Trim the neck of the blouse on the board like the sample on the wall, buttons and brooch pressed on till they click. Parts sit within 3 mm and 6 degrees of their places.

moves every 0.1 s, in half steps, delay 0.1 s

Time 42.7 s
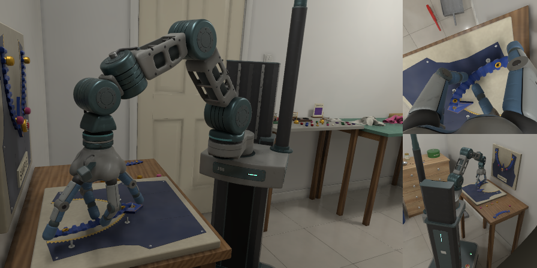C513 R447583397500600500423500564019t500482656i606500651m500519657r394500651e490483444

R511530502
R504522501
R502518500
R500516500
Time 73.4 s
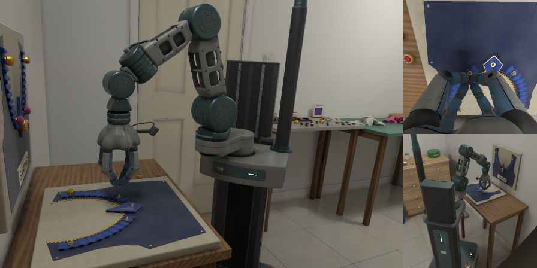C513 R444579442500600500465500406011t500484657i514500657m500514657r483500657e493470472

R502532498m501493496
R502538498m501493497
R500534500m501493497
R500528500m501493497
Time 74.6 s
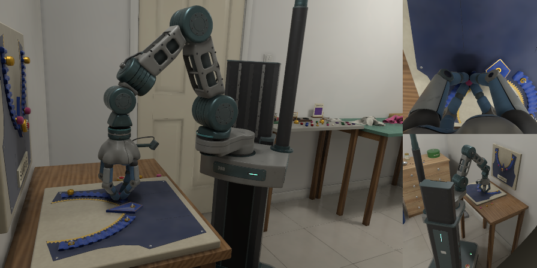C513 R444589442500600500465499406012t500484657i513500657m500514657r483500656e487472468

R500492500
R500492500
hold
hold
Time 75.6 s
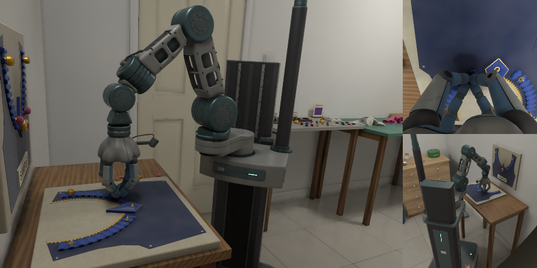C513 R444587442500600500465500406009t500485656i512500656m500513657r486500655e488471469

R500496502t500489500i514500500m500513500r487500501
R500484502t500485501i519500501m500518501r483500501
R502472518t500487501r487500501
R503468544r493500501
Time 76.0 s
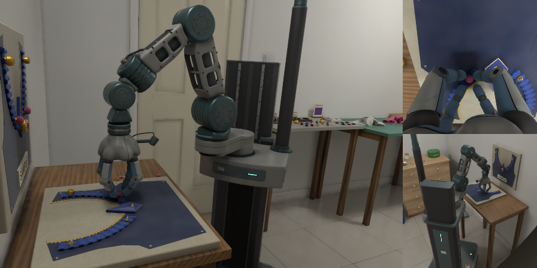C513 R444585442500600500465500406035t500473657i526500657m500526657r472500657e489471469

R504474577
R508486605
R509496619r499500500
R509500623e528494545
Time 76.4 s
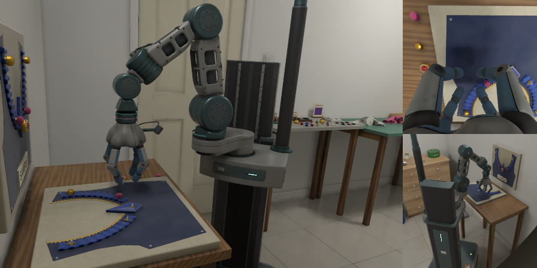C513 R446581460500600500465500406046t500468657i532500657m500532658r468500657e495468478

R508500623e526498527
R509500621e520500510
R509508611e502500502
R507524591e480502502
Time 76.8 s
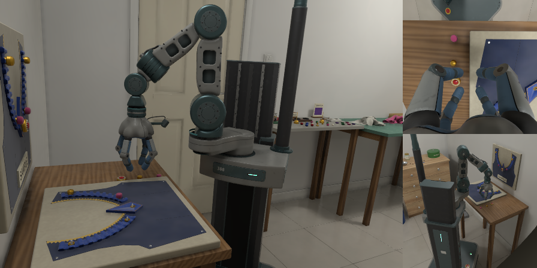C513 R447581485500600499465499406046t500468657i532500657m500532658r467500657e500467485

R503532561e468504505
R502532528e470504504
R502522508e480502500
R500512500
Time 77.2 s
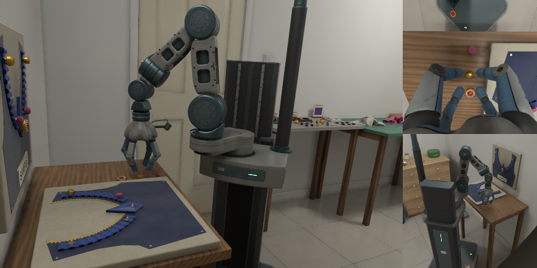C513 R448587496500600500465500406046t500468657i532500657m500532658r467500657e496468486

hold
hold
hold
R498514500t500504500i496500500m500495500r504500500
R496528501
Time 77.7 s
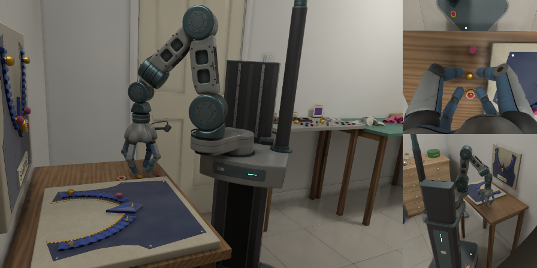C513 R448588496500600500465500406046t500468657i532500657m500532658r467500657e494468486

R496530501t500504500i496500500m500495500r504500500e471510500
R500524500t500504500i496500500m500495500r504500500e481510496
R502518500t500504500i496500500m500495500r504500500e487508497
R500514500t500504500i496500500m500495500r504500500e491506498
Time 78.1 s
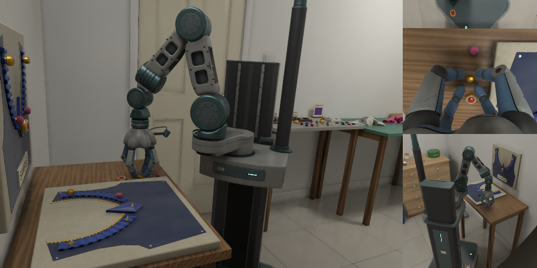C513 R448593496500600500465500406036t500472657i528500657m500527658r472500657e489470487

R500508500t500504500i496500500m500495500r504500500
R500502500t500504500i496500500m500495500r504500500
Rt500504500i496500500m500495500r504500500
R498502502t500504500i496500500m500495500r504500500
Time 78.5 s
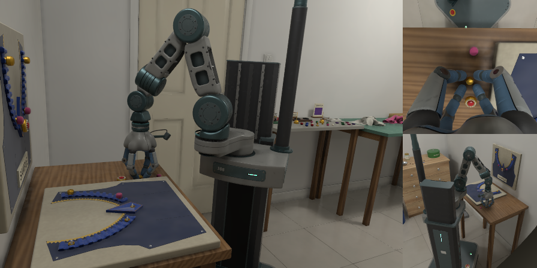C513 R448595496500600500465500406025t500477657i523500657m500521658r476500657e487471486

R500502500t500504500i496500500m500495500r504500500e505506493
R500504500t500504500i496500500m500495500r504500500
Rt500504500i496500500m500495500r504500500
Rt500500501i496500500m500498500r504500500
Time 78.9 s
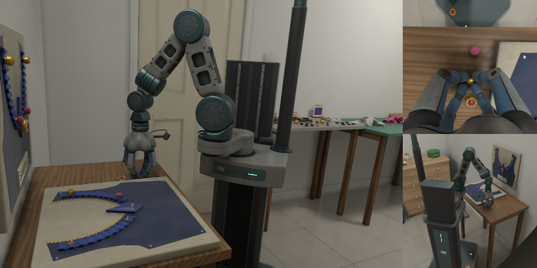C513 R447595496500600500465500406015t500482657i519500657m500516657r481500657e488471486

Rt500499500i495500500m500501500r504500500
Ri501500500r504500500
R502504500i501500500r505500500
R502500500t500504499i495500498m500495498r504500498
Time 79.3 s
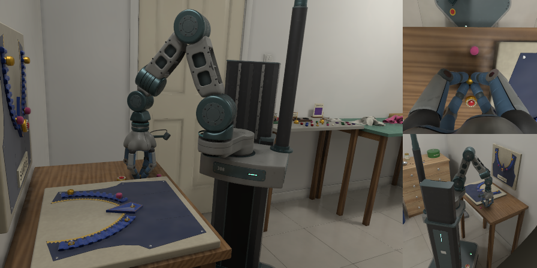C513 R447595496500600500465500406015t500482658i516500658m500515658r484500658e488471486

R502492500t500507497i490500496m500491496r507500496
R502474500i490500496
R500452500
R499434484t500504498
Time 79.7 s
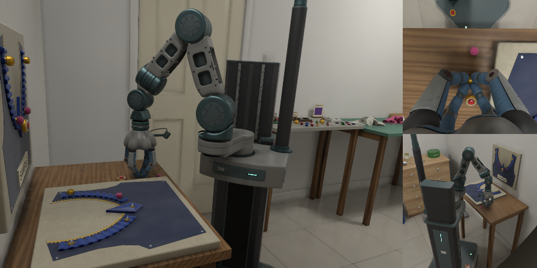C513 R447594496500600500465500406011t500484657i516500658m500514657r486500657e490471485

R495422458
R490434424
R488464396
R487488380
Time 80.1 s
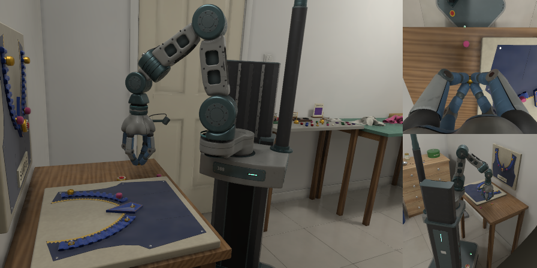C513 R447580491500600500465500406011t500484657i516500658m500514657r486500657e502468480

R486498374
R486500374
R486502374
R486502374
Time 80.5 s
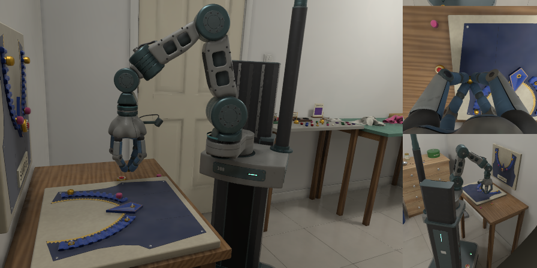C513 R444577463500600501465501406011t500484657i516500658m500514657r486500657e501469473

R484500375
R484500377
R486500376
R486502376e479536439
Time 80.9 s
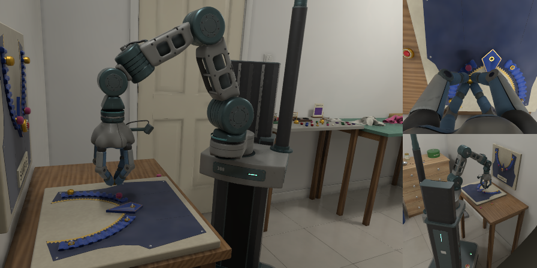C513 R441577437501600501465501406011t500484657i516500658m500514657r486500657e495474463

R486502376e477540437
R486500376
R482500377
R484502385
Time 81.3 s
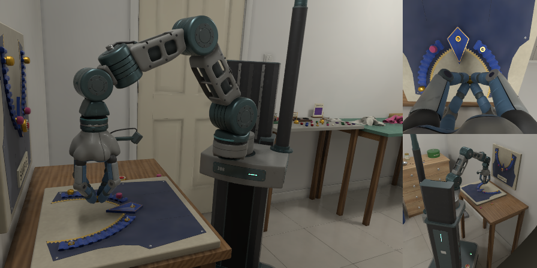C513 R438577411501600501465501406011t500484657i516500658m500514657r486500657e490482450

R489502398
R491502426m499493496r505500497
R493504457m499493496
R495506478i491500496m499493497
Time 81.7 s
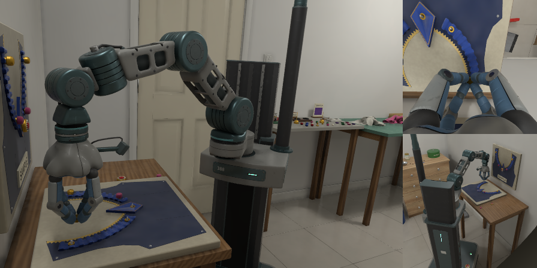C513 R436578390501600501465501406011t500484657i516500657m500514657r486500657e484492439

R498504490m499493497
R497502496m498493497
Rm498493497
Rm498493497
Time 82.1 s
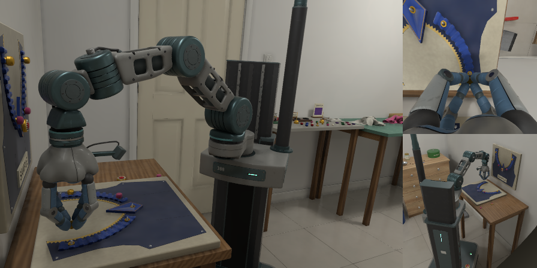C513 R435579387500600500465500406011t500484657i516500657m500514657r486500656e483494437

R500500500m498493497
Rm498493497
Rm498492497
Rm498492497
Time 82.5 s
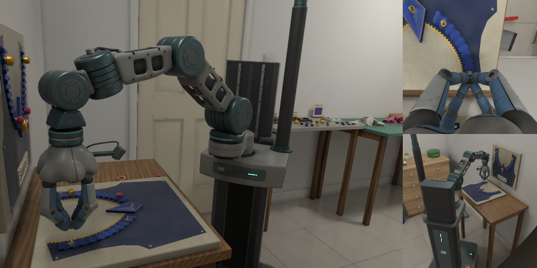C513 R435579387500600500465500406011t500484657i516500657m500514657r486500656e483494437

Rm498492496
Rm498492496
R500502500m498492496r505500498
R498516500m498493496
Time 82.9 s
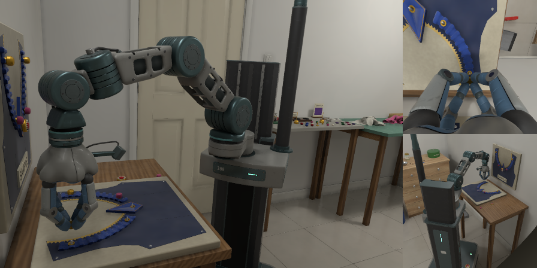C513 R435579386500600500465500406011t500484657i516500657m500513657r486500656e483494437

R498532498i492500496m498493496
R498538498m498493496
R500536500m498492496
R500528502m498492496
